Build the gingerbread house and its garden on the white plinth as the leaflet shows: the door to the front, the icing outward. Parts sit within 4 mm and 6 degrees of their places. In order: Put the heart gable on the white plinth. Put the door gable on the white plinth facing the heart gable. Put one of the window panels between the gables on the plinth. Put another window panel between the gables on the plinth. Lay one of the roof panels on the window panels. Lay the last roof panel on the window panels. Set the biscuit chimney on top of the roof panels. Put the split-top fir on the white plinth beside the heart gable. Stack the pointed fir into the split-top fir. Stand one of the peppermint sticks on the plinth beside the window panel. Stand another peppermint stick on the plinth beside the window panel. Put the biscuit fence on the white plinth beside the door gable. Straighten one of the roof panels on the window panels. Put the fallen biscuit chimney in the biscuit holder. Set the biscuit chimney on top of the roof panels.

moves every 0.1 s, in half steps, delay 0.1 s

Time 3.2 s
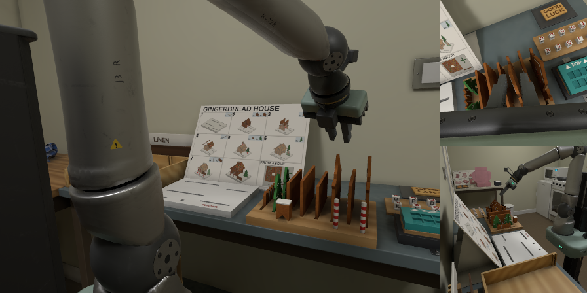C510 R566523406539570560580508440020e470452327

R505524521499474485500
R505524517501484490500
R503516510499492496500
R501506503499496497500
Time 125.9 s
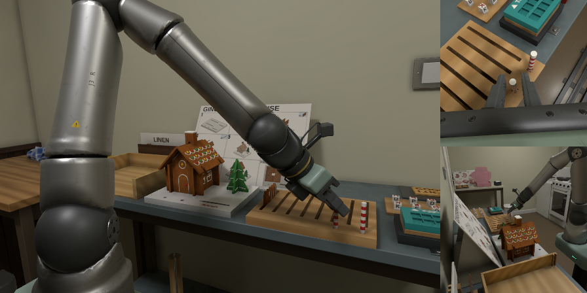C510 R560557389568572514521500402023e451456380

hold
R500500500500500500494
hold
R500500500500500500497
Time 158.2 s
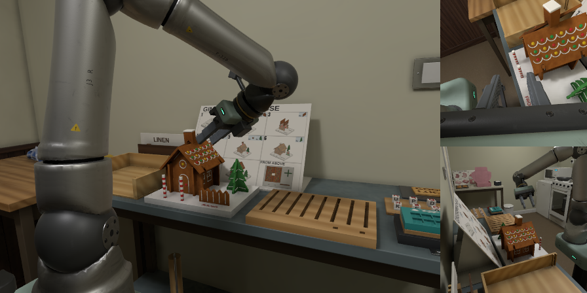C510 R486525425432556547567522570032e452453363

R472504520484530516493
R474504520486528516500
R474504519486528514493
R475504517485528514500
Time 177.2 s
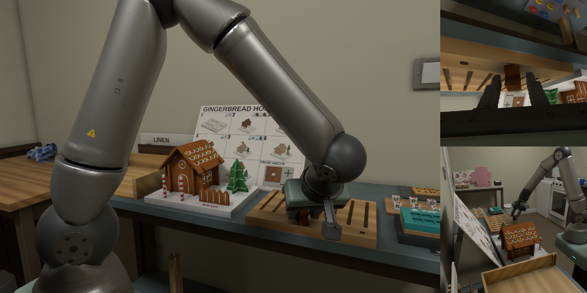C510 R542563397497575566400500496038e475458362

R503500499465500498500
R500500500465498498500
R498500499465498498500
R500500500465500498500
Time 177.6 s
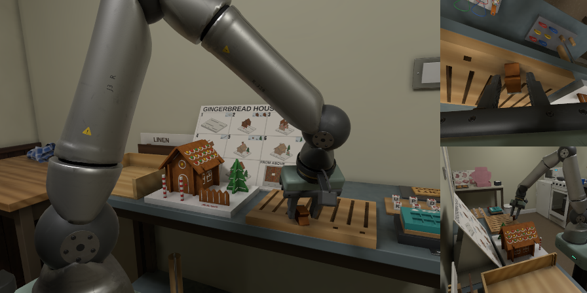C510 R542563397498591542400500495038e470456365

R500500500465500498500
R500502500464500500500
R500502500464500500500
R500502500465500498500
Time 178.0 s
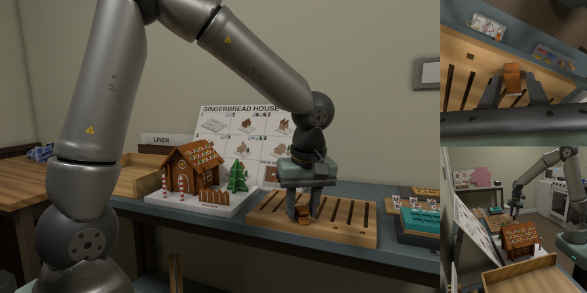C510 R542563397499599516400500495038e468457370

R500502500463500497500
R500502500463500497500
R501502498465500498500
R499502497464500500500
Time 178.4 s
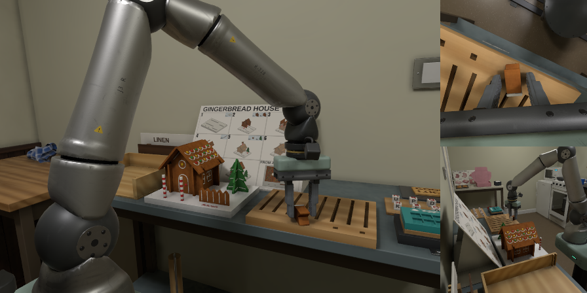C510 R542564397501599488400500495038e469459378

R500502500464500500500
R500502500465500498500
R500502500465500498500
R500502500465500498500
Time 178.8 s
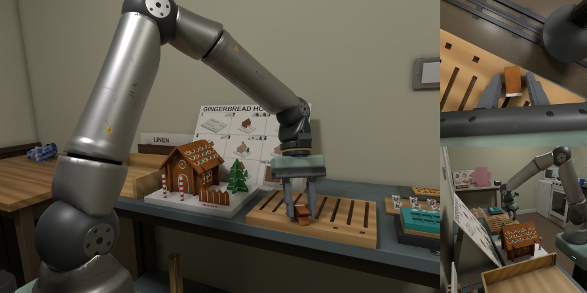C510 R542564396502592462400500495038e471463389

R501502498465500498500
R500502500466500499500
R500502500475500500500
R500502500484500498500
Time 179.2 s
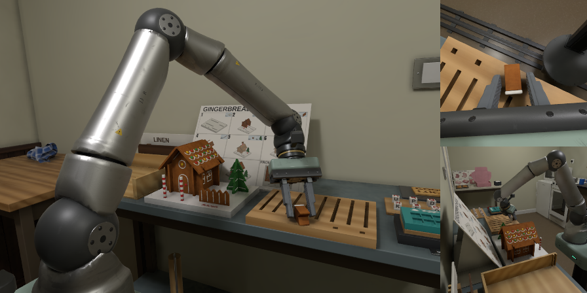C510 R542564396503579439400500495038e472469399

R501500498492500499500
R500500500
hold
hold
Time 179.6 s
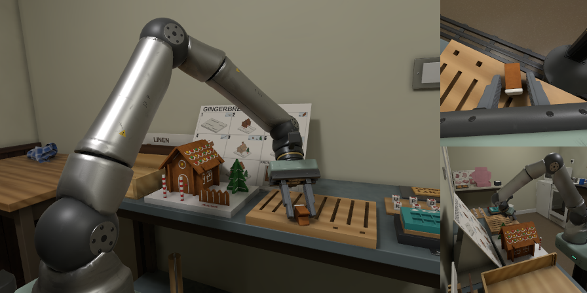C510 R542564396503576435400500496038e472470401

R500500500500500500493
hold
R500500500500500500493
hold
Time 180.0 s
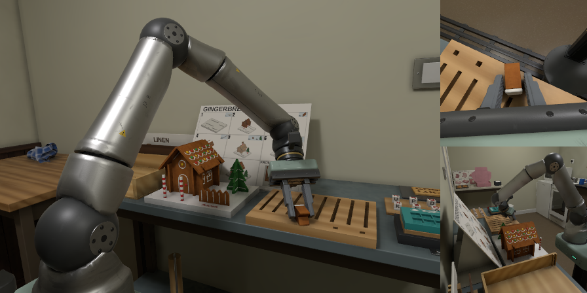C510 R542564396503576435400500496024e472470401

R500500500500500500493
hold
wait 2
R500486500500500500493
R497472501502498501504
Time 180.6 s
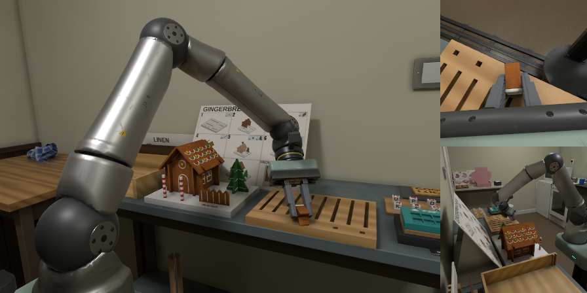C510 R542563396503576435400500496023e472470401

R490462509509494505500
R483458519517490512500
R475458529523488514500
R468460537526486518500
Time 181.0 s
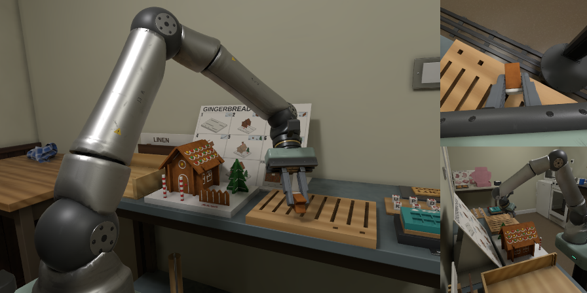C510 R539555399502582442401495490023e468464392

R462462542526484518500
R459464545526484518500
R455464548526484518500
R455464550528484516500
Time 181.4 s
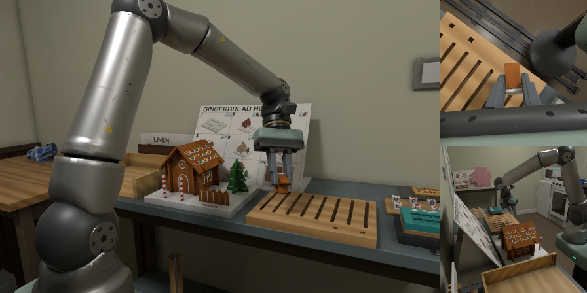C510 R530547409497591460404485475023e463459383

R452466551528484518500
R450466552528484518500
R449468554526484518500
R447466553526484518500
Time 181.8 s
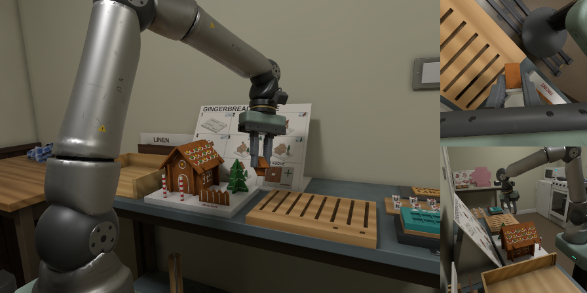C510 R519539421488597479411480459023e459456377

R446468555528486518500
R446468555528486518500
R446470555528484518500
R446470555528484518500
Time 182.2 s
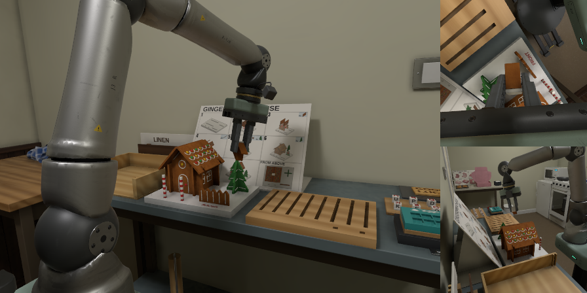C510 R507532433476597496420478445023e457455373

R447470553526484516500
R447472553526484516500
R448474552528484518500
R450476550528484518500
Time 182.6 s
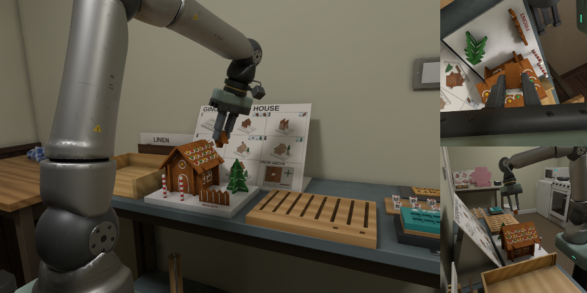C510 R495525445464592512430482431023e456455372

R451478548528484518500
R452482547528484518500
R455486543526484518500
R457488542526484518500
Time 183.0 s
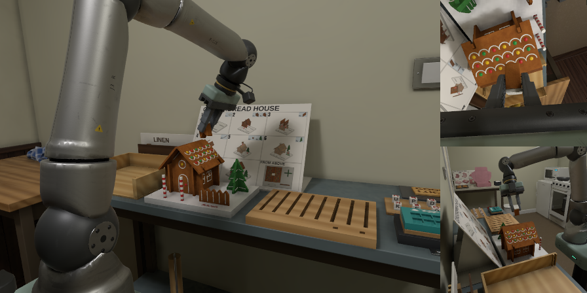C510 R484521456449582525442488419023e456455374

R461496537528484518500
R466504530526486518500
R478512520519490511500
R488516511513494507500
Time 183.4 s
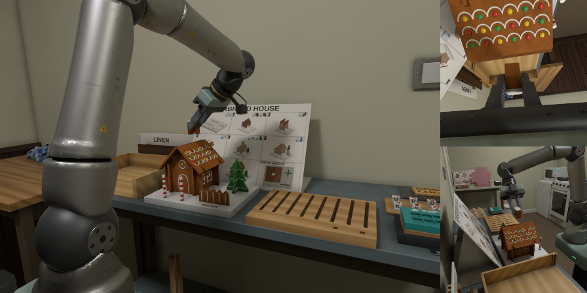C510 R476520463436570533453498412023e458456377

R494512504
hold
hold
hold
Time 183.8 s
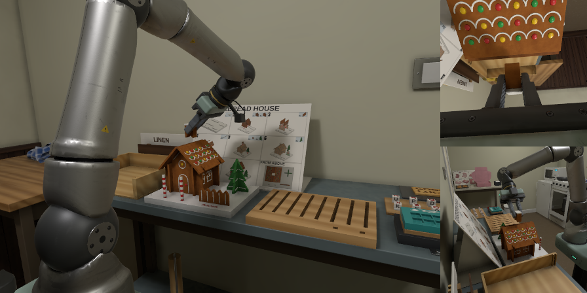C510 R475522464434567534454500411023e459456377

R500508500
R498518499500498500500
R498522499
R500520500
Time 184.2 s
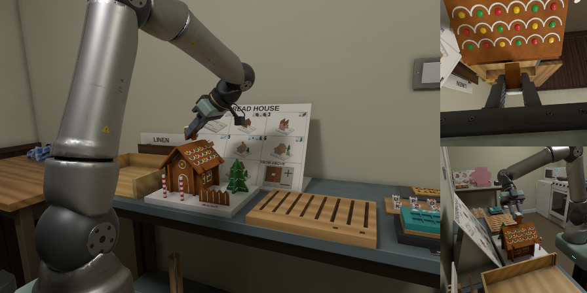C510 R475526464434567534455500411023e459457378

R500516500
R500512500
R500506500
hold
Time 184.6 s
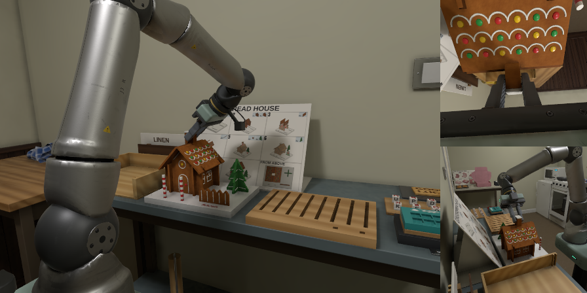C510 R475528464434567534455500411023e460457379

hold
R500502500500500500515
hold
hold
hold
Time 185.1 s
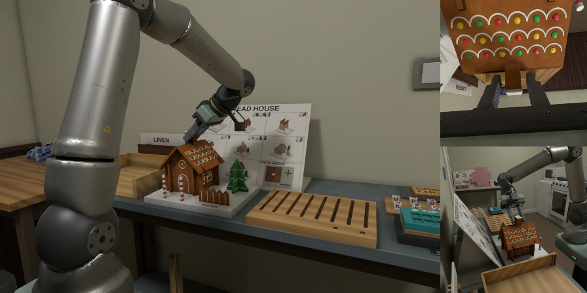C510 R475528464434567534455500411038e460457379

R503490499
R508476496
R514458490
R521438484
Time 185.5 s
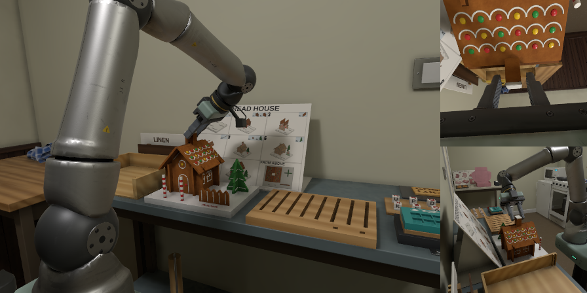C510 R477521463434567534455500411038e459456377

R519422475500500500522
R513412469
R508416467
R503428467
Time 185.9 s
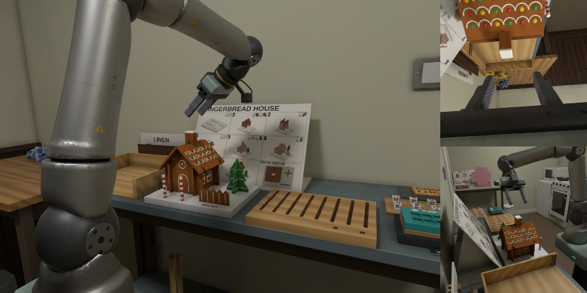C510 R480505456434567534455500411060e457454371

R506436472
R512438477
R515446482
R511462487
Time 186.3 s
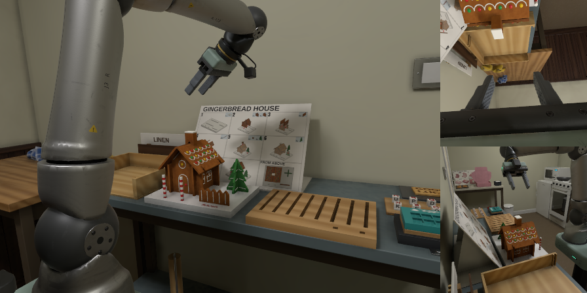C510 R482491451434567534455501411060e456454368

R505478493
hold
R501498498
hold
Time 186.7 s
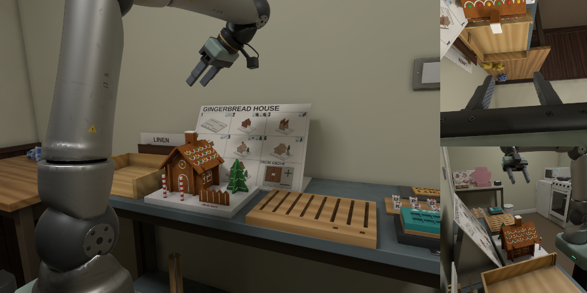C510 R483488450434567534455500411060e456454368

R500500500
hold
hold
hold
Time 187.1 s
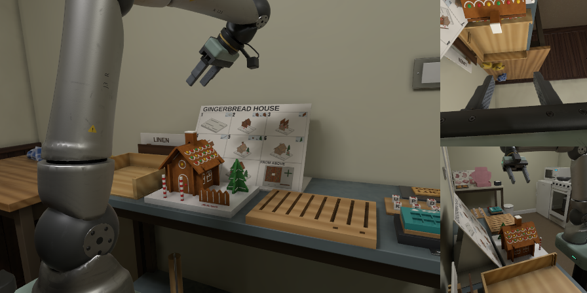C510 R483488450434567534455500411060e456454368

hold
hold
hold
hold
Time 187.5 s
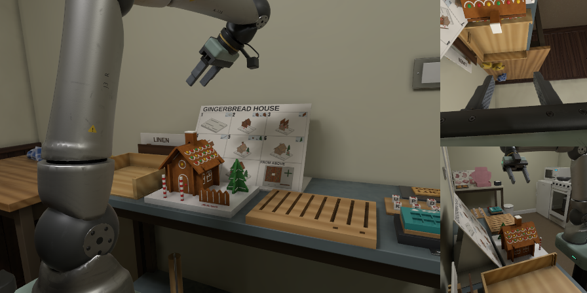C510 R483488450434567534455500411060e456454368

done
